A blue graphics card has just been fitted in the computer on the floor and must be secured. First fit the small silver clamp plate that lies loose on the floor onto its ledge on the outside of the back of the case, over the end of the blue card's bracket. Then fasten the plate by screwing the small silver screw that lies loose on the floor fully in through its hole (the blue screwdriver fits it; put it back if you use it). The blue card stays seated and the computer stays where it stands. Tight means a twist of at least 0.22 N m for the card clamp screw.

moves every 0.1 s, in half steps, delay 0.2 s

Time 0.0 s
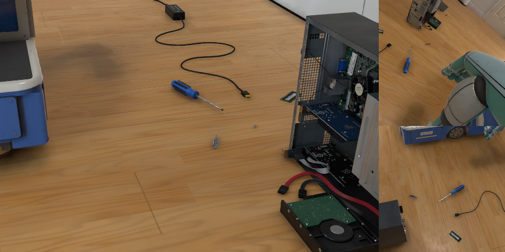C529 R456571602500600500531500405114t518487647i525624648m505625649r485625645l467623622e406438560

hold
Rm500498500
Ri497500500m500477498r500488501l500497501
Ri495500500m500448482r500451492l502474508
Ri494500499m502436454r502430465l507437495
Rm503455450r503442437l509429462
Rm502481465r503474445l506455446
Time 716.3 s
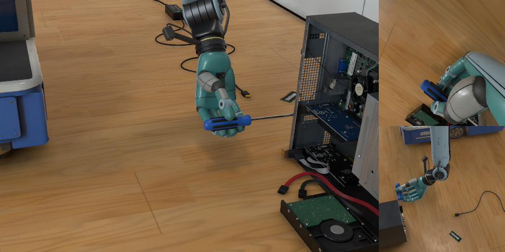C529 R522623480535519408486598515018t519538648i525575649m505574649r486571645l467571630e458489511

Rt500516495i500491498r500498499
hold
R503498499t500515495
Rt500514496i499492498r500499500
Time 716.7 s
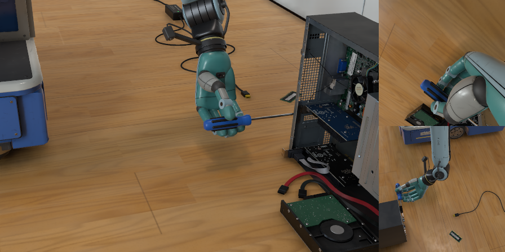C529 R522623480535519408486598515018t519538648i526575650m504574649r486571644l467571630e458489511

Rt500513496
hold
hold
R499498502t500512497m501495498
hold
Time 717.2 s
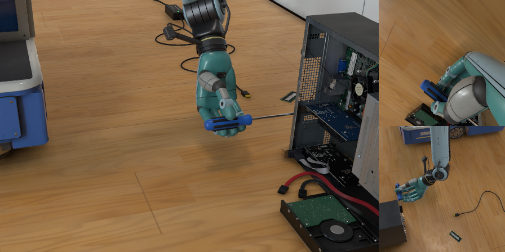C529 R522622480535519408486598515018t519538648i525575650m504574649r485571645l467571630e458489511

Ri500493498
Rm500495498
hold
Rt500511497
Ri500494498
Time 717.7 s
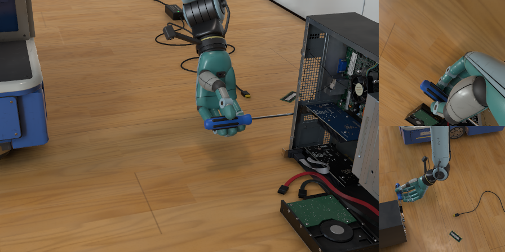C529 R522622480535519408486598515019t519538648i525575650m504574649r485571645l467571630e458489511

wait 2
R502500501
Rt500513496i499493498
R503500502
hold
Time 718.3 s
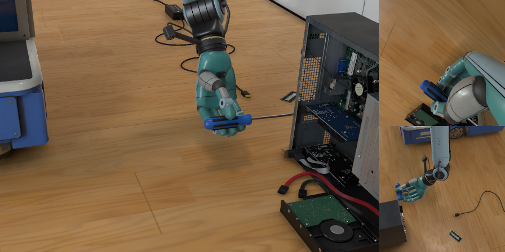C529 R522622480535519408486598515019t519538648i526575649m504574649r485571645l467571630e458489511

Rt500513496
Rt500514496i500492498
Rm500494498
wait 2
R501496498514500504500
R501494498528500508500
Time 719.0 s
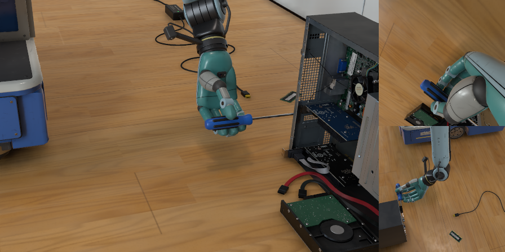C529 R523622480534519408486598515018t519538648i526575650m504574650r485571645l467571630e458489511

R502490497539500512500t500513497m501495498
R502488497545500514500
R503488495547500515500t500512497i499493498
R501488494549502516500
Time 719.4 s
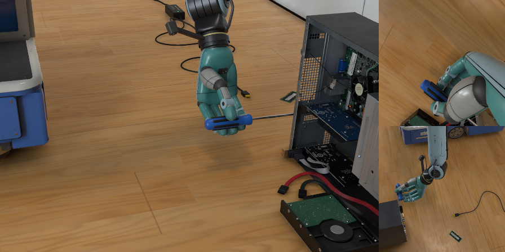C529 R523622480534535413481593530019t519538648i526575650m505574650r486571645l467571630e463479507

R501490494549502516500t499510497i500494498
R502490492545502514500m500496498
R504492493534502509500t499509497
R503494495t499510497i499495499
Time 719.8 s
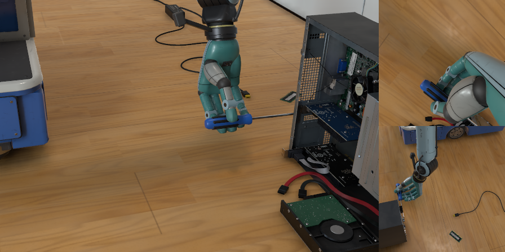C529 R523622480530558424474581552019t519538648i526575649m505574649r485571645l467571630e470467499

Rt500512496i499494498
Rt500515496i499493498m500495498
Ri500492498m500494498
Rt500517495i500491498r500498499
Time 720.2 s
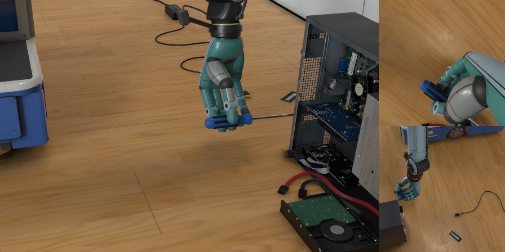C529 R523622480528565429472576559019t518538648i525575649m504574649r485571645l467571630e473463496

R500500500
R497500498t500516495i499492497
R492500498t500514496i499493498
R490500496t500513496m501495498r500499500
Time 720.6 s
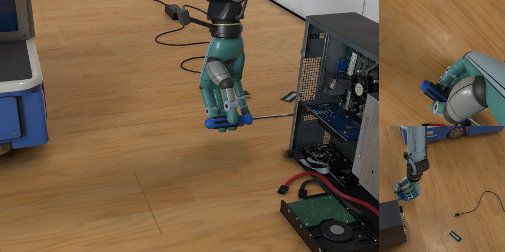C529 R523622480528565429472576559018t518538648i526575649m504574649r485571645l467571630e473463496

hold
hold
hold
hold
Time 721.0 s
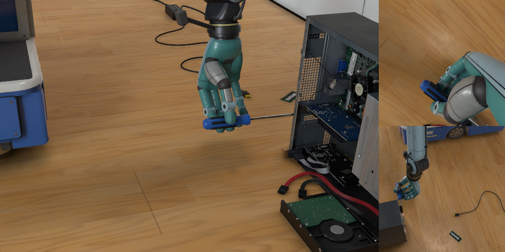C529 R522622479528565429473576559019t518538648i525575649m505574649r485572645l467571630e473463496

R502498501
R503498502
hold
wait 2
R502500501
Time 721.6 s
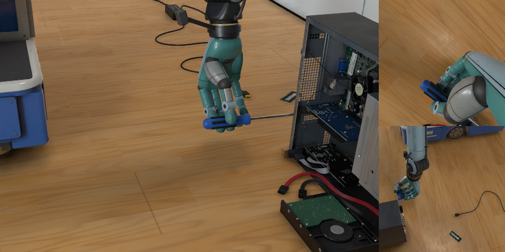C529 R522622480528565429473576559019t518538648i525575649m505574649r485572645l467571630e473463496

hold
R503500499
hold
hold
R500500500
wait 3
R502500501
R503498502
hold
hold
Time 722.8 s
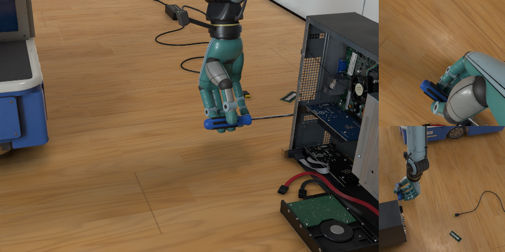C529 R522622480528565429473576559019t518538648i525575649m505574649r485572645l467571630e473464496

hold
R500500500
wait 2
R501498498516500505500
R500496496530500509500
